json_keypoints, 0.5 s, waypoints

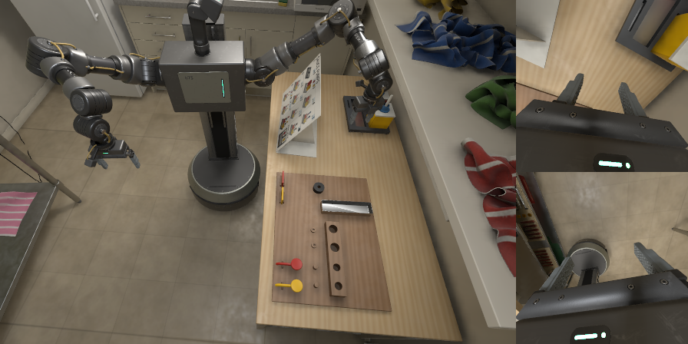R 512 -300 154, 0 0 -100, 0 -100 0, 110. L 304 676 157, 0 0 -100, -10 99 0, 64. Base. Camera 1076 177 949, -54 4 -84, 5 100 2
{"right": {"points": [511.6, -299.8, 273.7, 511.6, -234.9, 153.6, 511.6, -364.9, 153.7]}, "left": {"points": [304.5, 675.6, 277.0, 299.7, 717.9, 157.2, 308.5, 633.9, 156.9]}, "base": [0.0, 0.0, 0.000]}

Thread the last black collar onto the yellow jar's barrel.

{"right": {"points": [511.6, -299.8, 273.7, 511.6, -234.8, 153.7, 511.5, -364.8, 153.7]}, "left": {"points": [456.8, 558.5, 227.1, 452.5, 600.2, 107.0, 461.3, 516.2, 107.3]}}
